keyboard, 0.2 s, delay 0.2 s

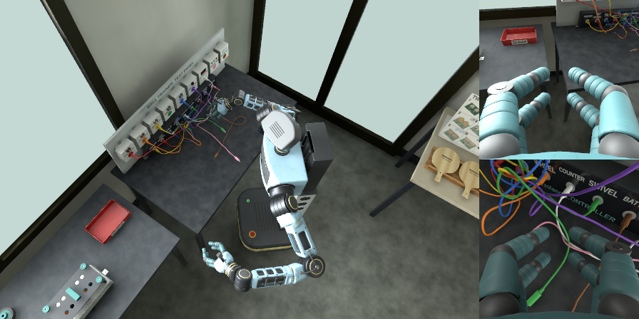R -128 1626 1128, -74 67 -2, 0 2 100, 22, tips 19 -19 131, 19 19 131, -19 19 131, -19 -19 131. L -93 1477 307, -65 42 63, 69 0 72, 21, tips 19 19 131, 19 -19 131, -19 -19 131, -19 19 131. Base. Camera 1731, 2 89 45, 100 -3 0

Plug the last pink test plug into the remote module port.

R> d8 r2 s10 q8 x1
